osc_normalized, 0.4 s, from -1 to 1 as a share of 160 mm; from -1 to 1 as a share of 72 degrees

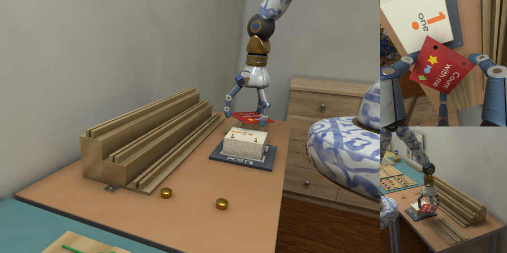R 391 -103 85, 1 -1 -100, 69 -73 1, 112, tips 0 -65 147, 56 31 147, -56 31 147. Base. Camera 277 701 301, 34 -89 -31, -93 -37 5

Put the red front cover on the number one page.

[-0.022, 0.384, 0.008, -0.003, 0.002, 0.501, -0.37, 0.000, 0.000, 0.000, 0.000, 0.000, 0.000, 0.000, 0.000, 0.000, 0.000, 0.000, 0.000]
